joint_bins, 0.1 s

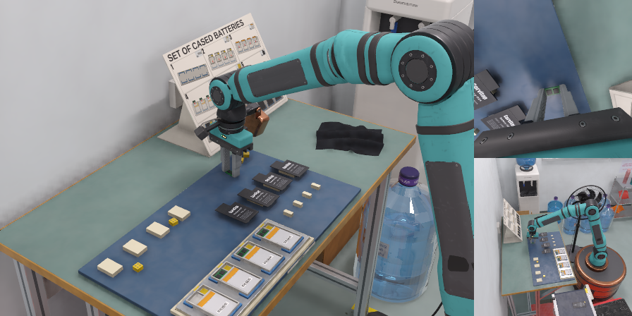R joints 13 16 103 0 61 89, 753 -165 26, 0 0 -100, 98 -21 0, 27. Camera 34 904 863, 47 -71 -53, -84 -55 0

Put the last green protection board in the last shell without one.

128 128 128 128 128 128 43
